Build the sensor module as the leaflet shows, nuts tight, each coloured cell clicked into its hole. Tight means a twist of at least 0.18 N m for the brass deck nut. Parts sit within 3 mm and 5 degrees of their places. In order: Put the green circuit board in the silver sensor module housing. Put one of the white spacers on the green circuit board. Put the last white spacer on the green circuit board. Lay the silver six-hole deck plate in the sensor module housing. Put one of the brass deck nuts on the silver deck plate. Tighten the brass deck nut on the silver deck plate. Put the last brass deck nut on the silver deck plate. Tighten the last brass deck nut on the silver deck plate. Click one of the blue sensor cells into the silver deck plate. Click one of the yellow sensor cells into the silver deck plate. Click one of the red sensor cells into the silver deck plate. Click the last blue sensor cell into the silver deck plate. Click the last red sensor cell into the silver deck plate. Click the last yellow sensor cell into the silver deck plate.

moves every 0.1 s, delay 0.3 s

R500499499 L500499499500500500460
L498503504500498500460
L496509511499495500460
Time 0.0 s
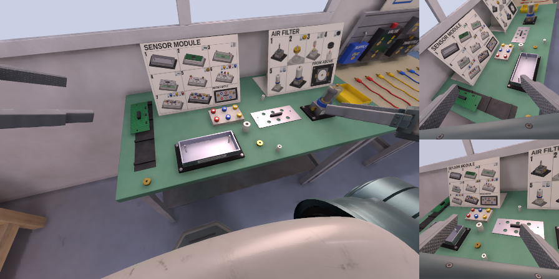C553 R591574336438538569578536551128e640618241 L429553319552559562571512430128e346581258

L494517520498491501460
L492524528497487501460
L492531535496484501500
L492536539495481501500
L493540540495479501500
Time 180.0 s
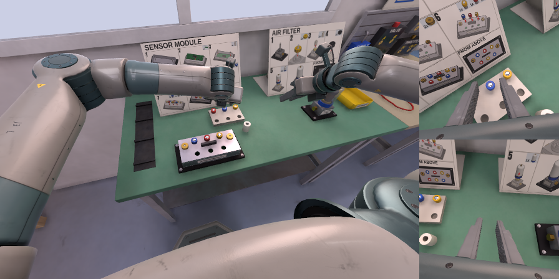C553 R578600377490579560599501516028e657551292 L518611385514576563598500479039e425549325

L502520509
L501517506
L501515503501501500500
L500513501
L499509500
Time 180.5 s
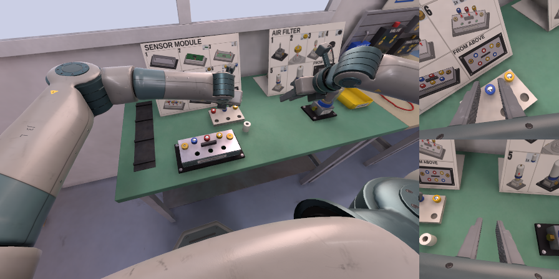C553 R578600377490579560599501516028e657551292 L519618390514576564598500479036e428555325

hold
hold
L500499499500500500464
hold
hold
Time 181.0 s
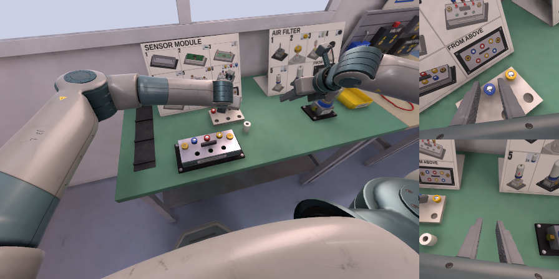C553 R578600377490579560599501516028e657551292 L519623391514575564598500479036e428558325

L499499498
hold
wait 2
L500489499e503490501
L499479498
L499468490
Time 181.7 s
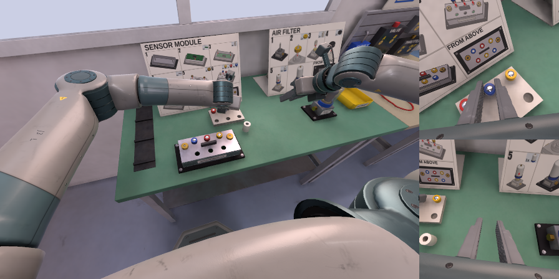C553 R578600377490579560599501516028e657551292 L519623391514575564598500479022e428558325

L498464479
L496468462
L495474448500501500500
L494483437e488487498
L494487433500502500500e491488498
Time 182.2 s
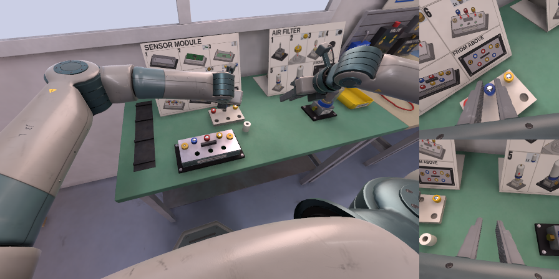C553 R578600377490579560599501516028e657551291 L519614388514575564598500478022e427551325

L494490432
L494491431499501501500
L494491432499501501500
L494493434e510494502
L495498440499501500500e513498502
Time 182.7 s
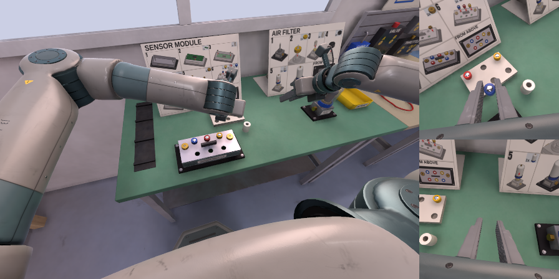C553 R578600377490579560599501516028e657551292 L517607363516575565597500476022e422546325

L495502449499501500500e513500502
L496510464
L498514479
L499512490
hold
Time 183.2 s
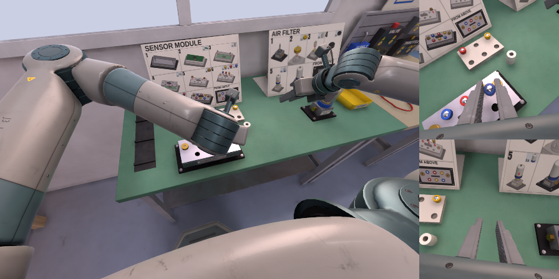C553 R578600377490579560599501516028e657551292 L515605336517575564597500475022e425545325

hold
hold
L500501498501500500500
L500503498
L500505498
L499507499
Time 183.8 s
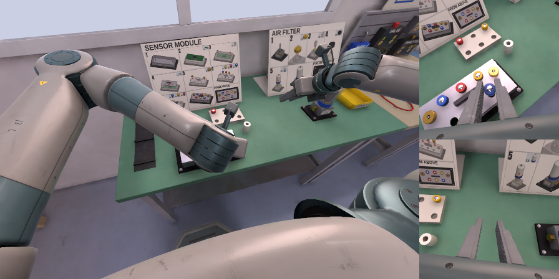C553 R578600377490579560599501516028e657551292 L514609331517576563597500474022e428547326

L499508499
L499508499
L500509499
L500511499
L500511498
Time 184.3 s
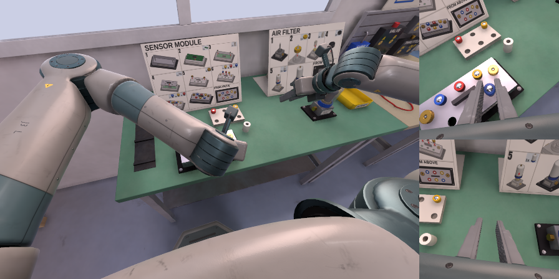C553 R578600377490579560599501516028e657551292 L514612331517575564597500474022e428550326

L499510498
L499506498
hold
hold
hold
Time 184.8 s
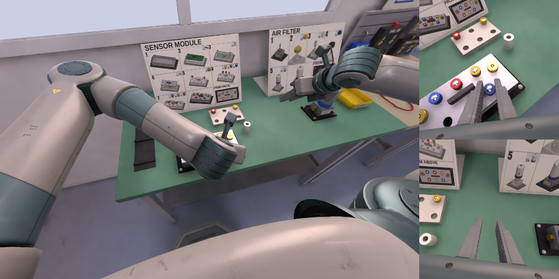C553 R578600377490579560599501516028e657551292 L514616331517575564597500475022e429553326

L500501498
L500499498
L500498498
hold
L500499498
hold
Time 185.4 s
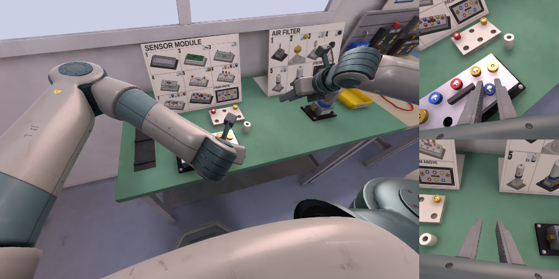C553 R578600377490579560599501516028e657551292 L514616331516575564597500475022e429553326

hold
hold
L500499498500501500514
L500499498500501500506
L499499499500500500500
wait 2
